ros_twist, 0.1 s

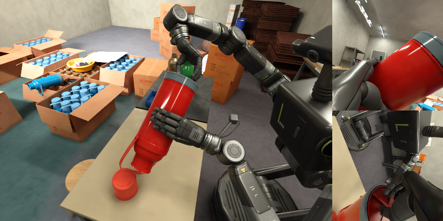R 576 -46 365, 29 65 -70, -95 14 -27, 23, tips 15 28 124, 21 66 125, 4 66 125, -13 66 122, -28 67 110. L 621 60 268, 63 -73 -26, -66 -34 -67, 96, tips -3 3 122, 20 -126 112, 3 -126 114, -13 -125 110, -28 -119 90. Camera 638 487 634, 0 -79 -62, -100 -3 4

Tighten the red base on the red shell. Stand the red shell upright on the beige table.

right_twist: {linear: {x: 0.000, y: 0.000, z: 0.000}, angular: {x: 0.00, y: 0.00, z: 0.00}}
right_gripper: {position: 0.023}
right_thumb: {thumb_x: 0.000, thumb_y: 0.000, thumb_z: 0.000}
right_index: {index_x: 0.000, index_y: 0.000, index_z: 0.000}
right_middle: {middle_x: 0.000, middle_y: 0.000, middle_z: 0.000}
right_ring: {ring_x: 0.000, ring_y: 0.000, ring_z: 0.000}
right_little: {little_x: 0.000, little_y: 0.000, little_z: 0.000}
left_twist: {linear: {x: 0.000, y: 0.000, z: 0.000}, angular: {x: 0.00, y: 0.00, z: 0.00}}
left_gripper: {position: 0.096}
left_thumb: {thumb_x: 0.000, thumb_y: 0.000, thumb_z: 0.000}
left_index: {index_x: 0.000, index_y: 0.000, index_z: 0.000}
left_middle: {middle_x: 0.000, middle_y: 0.000, middle_z: 0.000}
left_ring: {ring_x: 0.000, ring_y: 0.000, ring_z: 0.000}
left_little: {little_x: 0.000, little_y: 0.000, little_z: 0.000}
